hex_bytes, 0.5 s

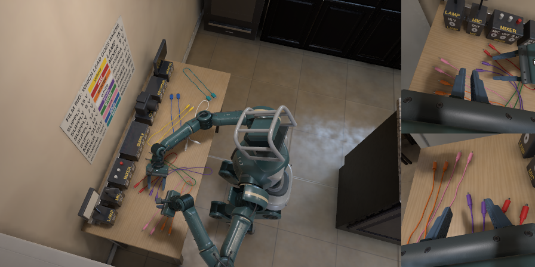R -206 1572 485, -8 71 -70, -99 0 12, 65. L -167 1445 360, -59 79 15, 25 0 97, 12. Base. Camera 2429, 2 89 45, 100 -2 0

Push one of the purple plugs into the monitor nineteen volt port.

76D7F5AE5800800800C21800800800800800800E52800800800
